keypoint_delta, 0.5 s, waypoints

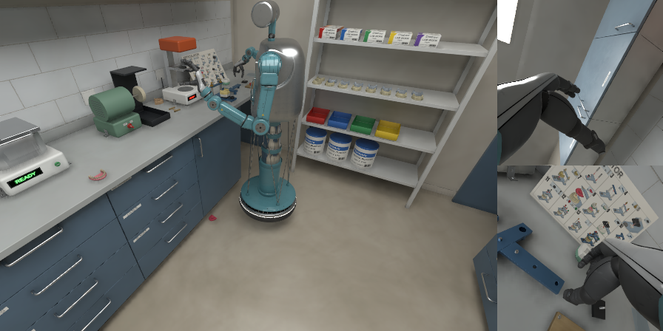R -80 575 2123, 0 100 0, -88 0 48, 33, tips 15 14 124, 16 80 125, 6 44 75. L -342 343 1309, -96 -22 14, -23 97 -7, 96, tips 15 12 123, 21 -106 124, 4 -106 125. Base. Camera 1580, 0 58 81, 100 -1 0

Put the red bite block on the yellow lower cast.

R500572499501500501501500501 L500500500500500500500500500 B500500500
